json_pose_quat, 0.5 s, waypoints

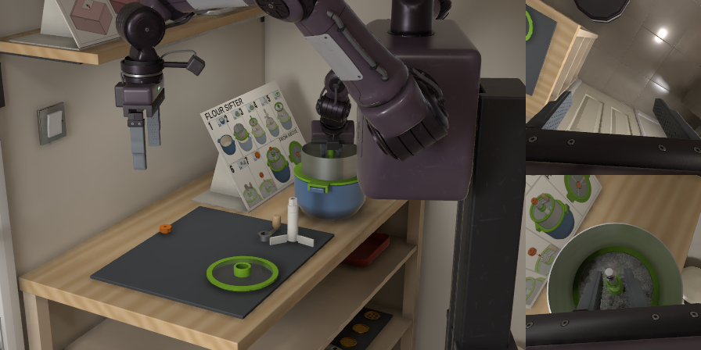R 180 -734 167, 3 -61 -79, -100 -5 0, 28. L 492 144 465, 0 0 -100, 0 100 0, 110. Base. Camera 198 1490 927, 7 -93 -35, -100 -7 0
{"right": {"position": [0.180, -0.734, 0.167], "rotation": [0.223, 0.686, -0.651, 0.235], "gripper": 0.028}, "left": {"position": [0.492, 0.144, 0.465], "rotation": [0.001, 0.000, -1.000, -0.001], "gripper": 0.110}, "base": [0.000, 0.000, 0.000]}

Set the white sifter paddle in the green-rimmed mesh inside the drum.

{"right": {"position": [0.180, -0.727, 0.195], "gripper": 0.039}}
